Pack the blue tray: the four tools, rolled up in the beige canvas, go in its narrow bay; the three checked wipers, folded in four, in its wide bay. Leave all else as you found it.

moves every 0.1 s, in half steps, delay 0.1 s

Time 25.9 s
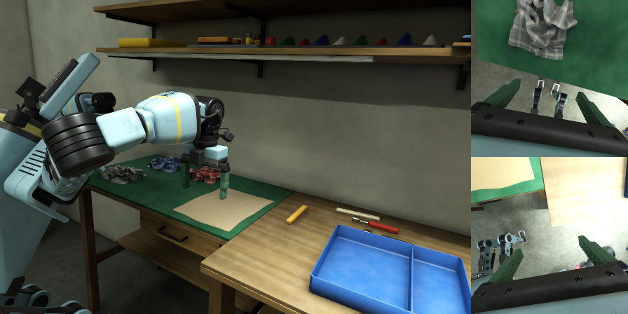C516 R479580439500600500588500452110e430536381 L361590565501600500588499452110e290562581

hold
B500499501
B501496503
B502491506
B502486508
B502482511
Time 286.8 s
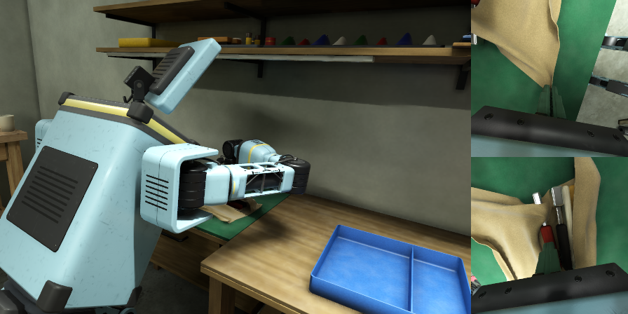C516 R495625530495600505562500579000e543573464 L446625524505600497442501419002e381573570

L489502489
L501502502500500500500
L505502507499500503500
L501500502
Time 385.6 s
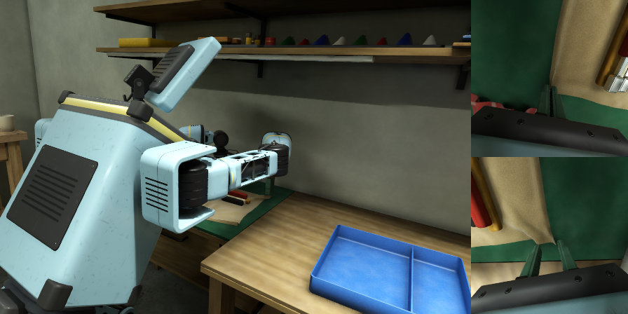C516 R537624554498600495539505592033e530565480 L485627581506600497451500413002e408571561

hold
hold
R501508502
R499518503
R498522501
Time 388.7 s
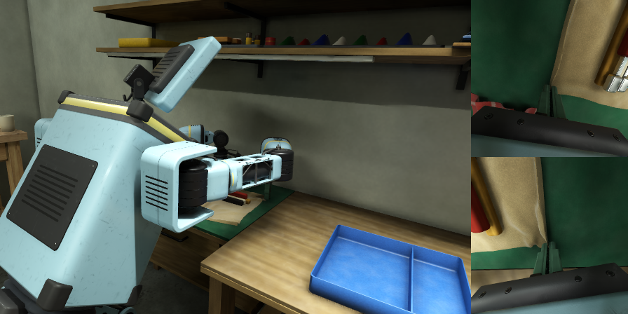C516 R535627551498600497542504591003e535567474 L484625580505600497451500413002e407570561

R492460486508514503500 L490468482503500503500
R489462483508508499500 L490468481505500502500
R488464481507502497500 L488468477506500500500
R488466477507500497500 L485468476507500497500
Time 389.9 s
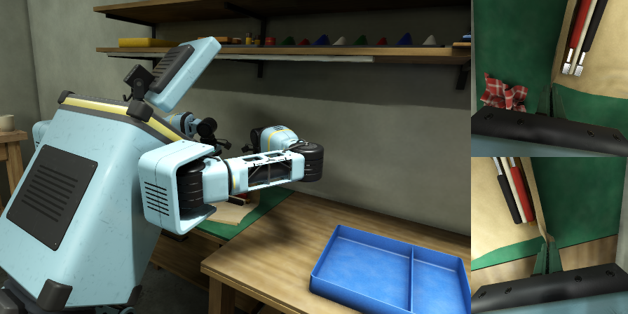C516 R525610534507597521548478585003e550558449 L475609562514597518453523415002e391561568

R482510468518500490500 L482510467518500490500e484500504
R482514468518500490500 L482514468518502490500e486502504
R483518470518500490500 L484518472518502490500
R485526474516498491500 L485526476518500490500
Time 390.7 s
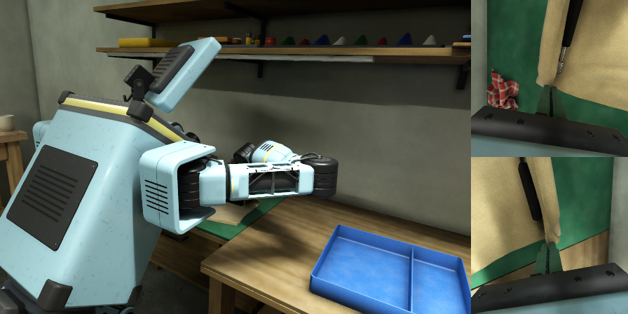C516 R519619523521586546542450576003e554565436 L469618551528586542458551425002e389566569

R498524496507500497500 L499524498509500496500
R500514500504500498500 L500514500
hold
hold
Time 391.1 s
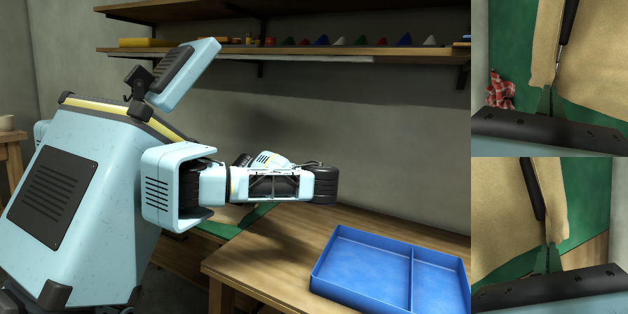C516 R519623522523583550541445573003e555568435 L469623551530583547460556427002e389568568

hold
R499504498500500500510 L497504499500500500514
R498506496500500500518 L497506497500500500518
R494506492 L495506493
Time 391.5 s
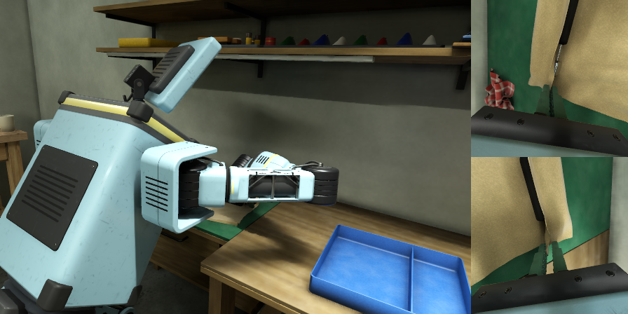C516 R519624522523583550541445573021e555568435 L468623550530583547460556427018e389568569

R493504488 L495504487500500500504
R490500482 L490500481
R489496479 L489494479e507492497
R492496486 L493494488
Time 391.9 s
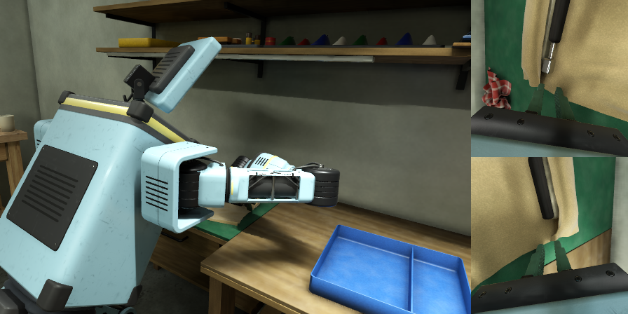C516 R516624518523583550541445573021e555569433 L466623547530583547460556427022e390568568

hold
R500500500
hold
R499498498500500500504 L499500498500500500503
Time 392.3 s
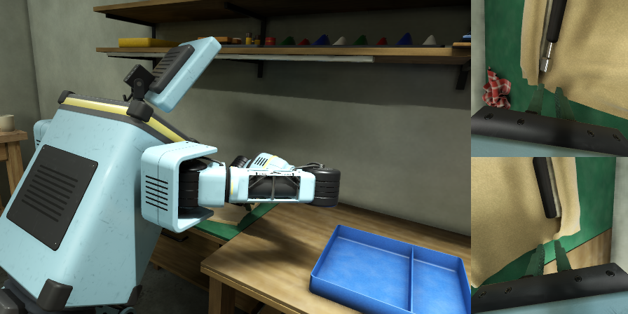C516 R516624518523583550541445573021e555568433 L466623546530583547460556427022e390567568

R495492489494500502500 L495494487495498504500
R490486481486502504503 L488488477489498509506
R483480470479502507500 L482482468482498514500
R477478462474502511503 L477480460477498516503
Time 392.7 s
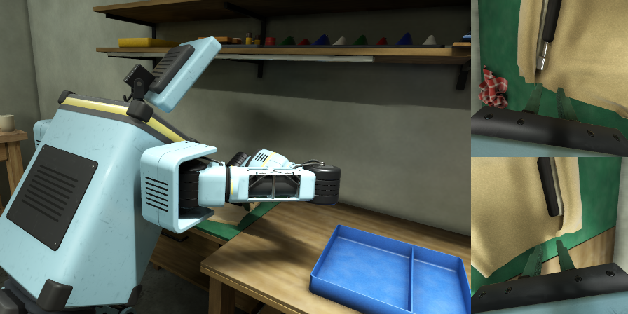C516 R514621513521588542543453577028e555566434 L463621542524588540457547423028e391566568

R475480456472502512500e500472504 L474482454477498516500
R471486452472500512500e497476508 L472488449477500516500
R469494448473500514500e500486500 L472496444474500515500
R468500444474500515500e499496498 L470502443474500515500
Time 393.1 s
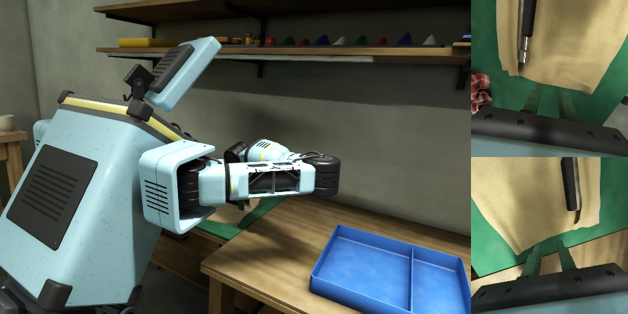C516 R508618503512597523547474585031e555561435 L457618530513597523453526416031e392566568

R469502448475500513500e500494500 L471502447476500515500
R472506453477500512503 L473504453477500512503
R478512464484500509500 L480510463484500509500
R485518474492500506500 L485518474492500506500
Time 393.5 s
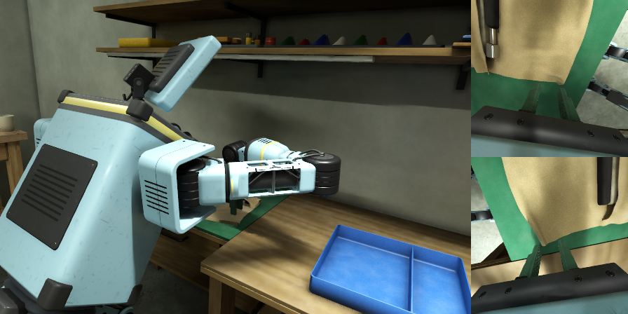C516 R502619492504600507548492587034e555561434 L451619520504600507452508413034e392569567

R491518484 L491520484
R497518493 L497518493498500501500
R499512498 L498510496
L500504500
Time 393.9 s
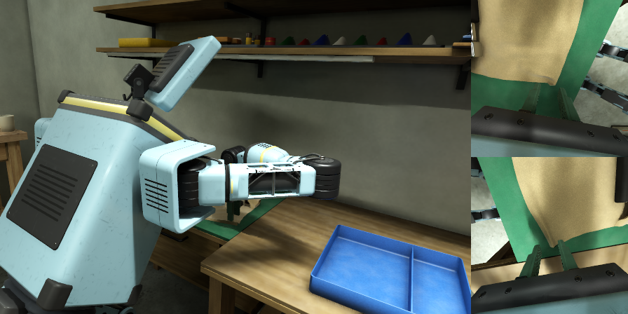C516 R500623490503600505548494587034e555563434 L450623518502600505451506413034e392571567

R500500500
hold
R500500500498498501497 L502500499500500500496
R503506503498488501500 L507506495500508500500
R509512505500478500500 L514512492500518500500
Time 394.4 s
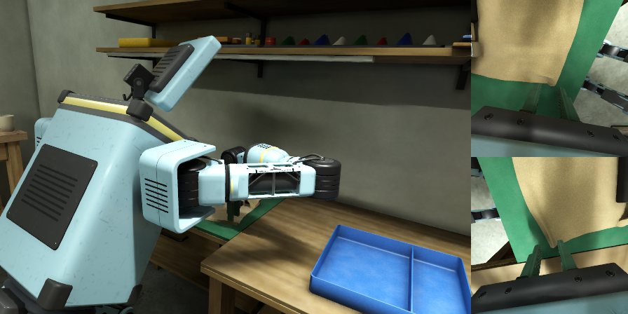C516 R500623490502600505546495588031e555563434 L451623518503600505451506413030e393572567

R509516505500476500500 L516514491498520501500
R506518504498480501500 L511516491497518499500
R503518503498488501500 L507518495499510498500
R501516502500496500497 L502516499500504500497
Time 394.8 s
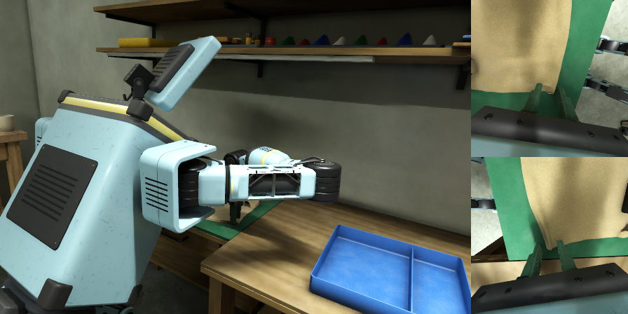C516 R502627491501600504532496595031e555565433 L453627516503600504439505421030e395574566

R500510500 L500510500500500500497
L500504500500500500500
hold
hold
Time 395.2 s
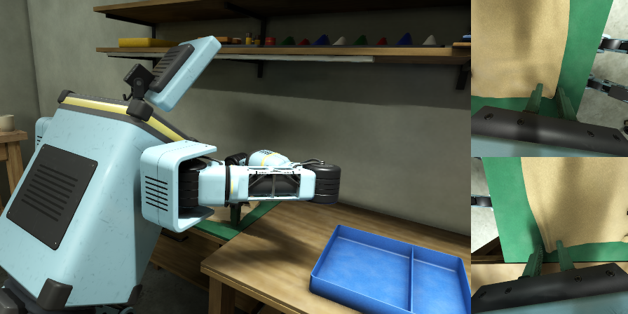C516 R502628491501600504531495595028e555566433 L453628516503600504439505421027e395575566

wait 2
R500502500
L500502500
R500504500 L500504500
R500504500 L500504500
R500504500 L500504500
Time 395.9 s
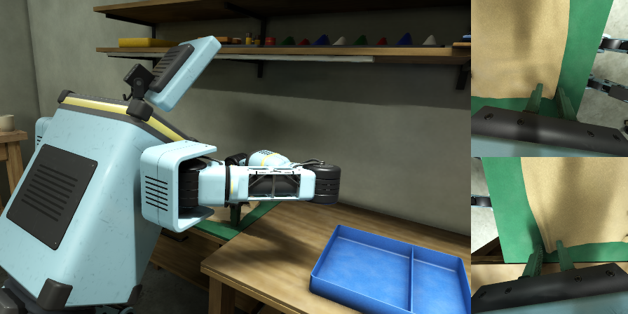C516 R502629491501600504531496595028e555567433 L453629516503600504439505421027e395575566

R500504500 L500504500
R501502502500500500493 L501504502500500500494
R502502506 L503504503
R503502507500500500492 L505504507500500500492
